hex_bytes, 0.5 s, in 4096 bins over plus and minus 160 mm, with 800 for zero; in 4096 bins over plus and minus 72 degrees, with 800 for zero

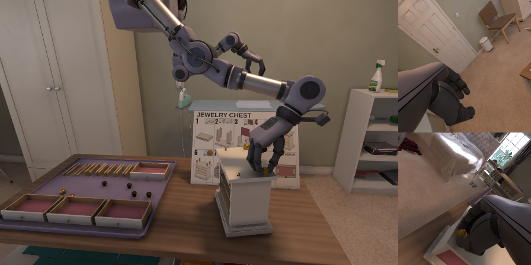R 169 301 525, 0 100 0, -97 0 -23, 11, tips 14 33 124, 22 60 126, 5 58 126, -12 43 56, -28 40 50. L 296 138 1221, 12 99 4, -95 10 30, 25, tips 15 -27 124, 22 -67 125, 5 -66 125, -13 -67 122, -32 -68 110. Base. Camera 1329, -1 35 94, 100 2 0

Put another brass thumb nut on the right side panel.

8167F87C97FB80151BD497F776682280886E81C80085D81B800800800800800800800800800800800800BDC800800800800800800800800800800800800800800800800800800
